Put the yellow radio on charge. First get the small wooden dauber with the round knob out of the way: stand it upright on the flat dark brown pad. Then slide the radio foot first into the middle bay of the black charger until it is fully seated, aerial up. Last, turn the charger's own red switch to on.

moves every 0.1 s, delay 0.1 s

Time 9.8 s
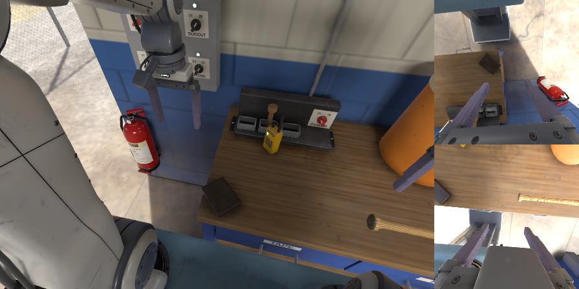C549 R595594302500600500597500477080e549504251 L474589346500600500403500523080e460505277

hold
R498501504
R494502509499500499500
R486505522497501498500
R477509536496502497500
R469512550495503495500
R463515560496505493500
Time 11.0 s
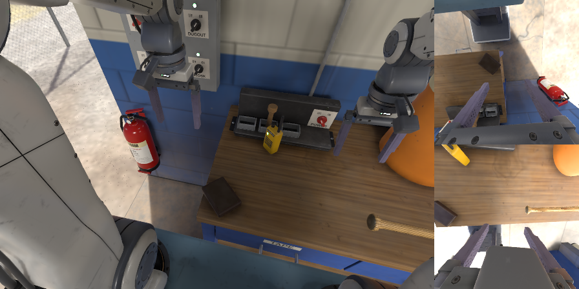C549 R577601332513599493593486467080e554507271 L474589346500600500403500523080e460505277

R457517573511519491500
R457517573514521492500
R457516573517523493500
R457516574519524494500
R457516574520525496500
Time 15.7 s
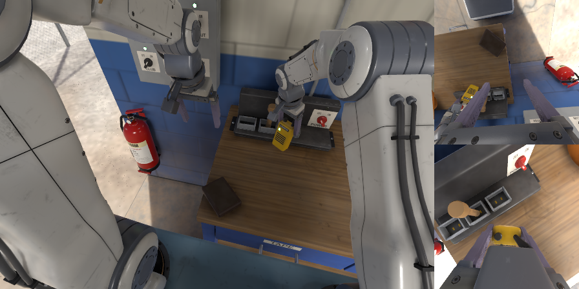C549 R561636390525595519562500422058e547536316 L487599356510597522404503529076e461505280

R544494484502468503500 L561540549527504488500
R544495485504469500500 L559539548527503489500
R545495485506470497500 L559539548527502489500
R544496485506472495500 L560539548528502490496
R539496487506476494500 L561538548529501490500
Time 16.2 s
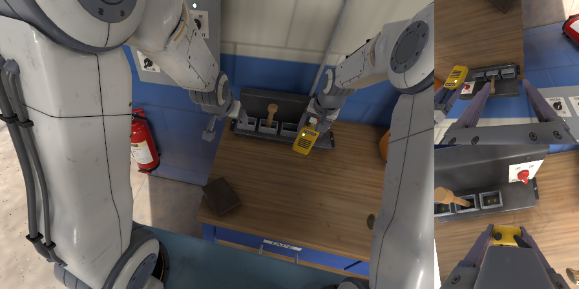C549 R578634384510595529589504454058e560528309 L509614375526581552407506536071e471509297

R531497490505481494500 L562538548531501490497
R520497493503488495500 L560537548533501490500
L559536548535501490500
L554532543534500489500
L546528536532499489500
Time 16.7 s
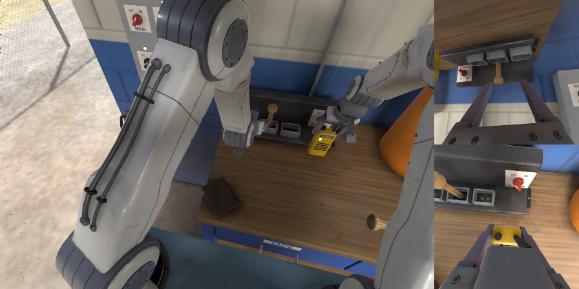C549 R589633380509593537597500477058e566526304 L535630396536546581408502540064e493529320

L535521526526499491500
L524514517520499493497
L514508510
L507504504507500497500
hold
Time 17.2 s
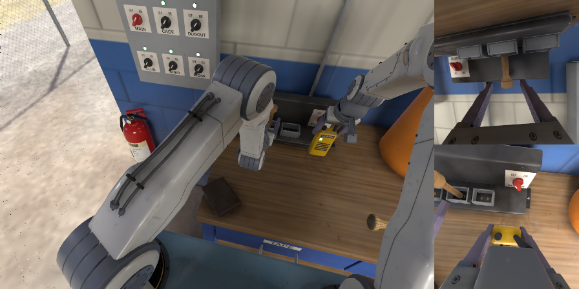C549 R589633380509593537597500477058e566526304 L547636405538517591408500539061e508555331

hold
L500500500500500500500
hold
hold
hold
L501502505501500500500
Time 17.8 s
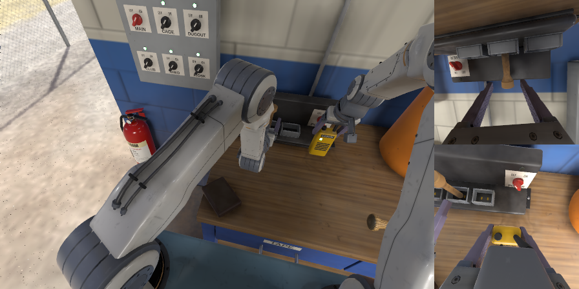C549 R589633380509593537597500477058e566526304 L547637405538515591408500539061e509557331

L504505511503500499493
L508510521506500498500
L511514529508500497496
L513514534508501497500
L513512534507501497500
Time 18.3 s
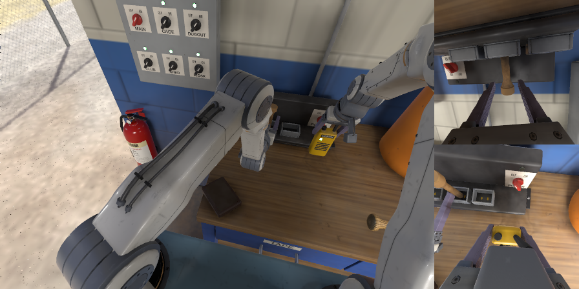C549 R589633380509593537597500477058e566526304 L549640412539509592408500539050e509563334

L512508530
L509505523
L506502514
L503501507500500500497
hold
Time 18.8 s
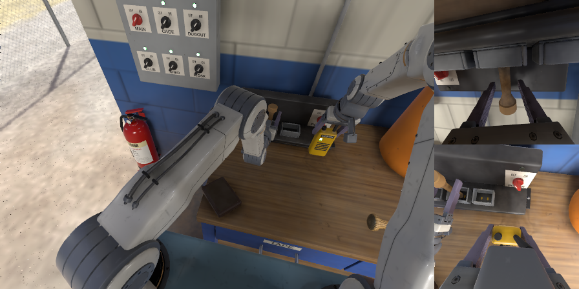C549 R589633380509593537597500477058e566526304 L553643422539504592408500539050e509574338

L500500501500500500460
L500500500500500500460
L500500500500500500482
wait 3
L500492500
L500483500
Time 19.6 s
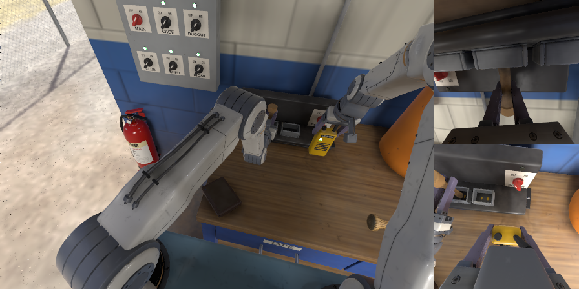C549 R589633380509593537597500477058e566526304 L554643422539504592408500539017e509574338

L500468499499500500500
L498459497496500501500
L491463487486499503500
L484474476475498505500
L476491464465497506500
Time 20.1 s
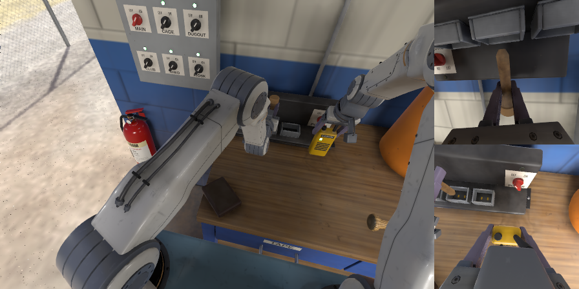C549 R589633380509593536597500477058e566526304 L552631421539511591408501539017e507562335

L471503455459496506500
L469511450456495504500
L467514446455494502500
L467514445455493500500
L467514444455492499500
